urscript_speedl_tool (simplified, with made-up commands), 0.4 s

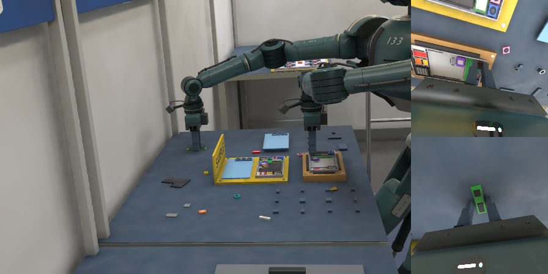R -80 580 1849, 0 100 0, 13 0 99, 29. L 277 550 1632, 0 100 0, 15 0 99, 11. Base. Camera 592, -2 29 96, 100 9 0

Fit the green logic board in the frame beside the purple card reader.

right: speedl(in_tool([-0.001, -0.001, -0.001, 0.00, 0.00, 0.00]), a=5)
right: rq_move(224)
left: speedl(in_tool([0.000, 0.000, 0.000, 0.00, 0.00, 0.00]), a=5)
left: rq_move(194)
set_base([0.000, 0.000, 0.000])
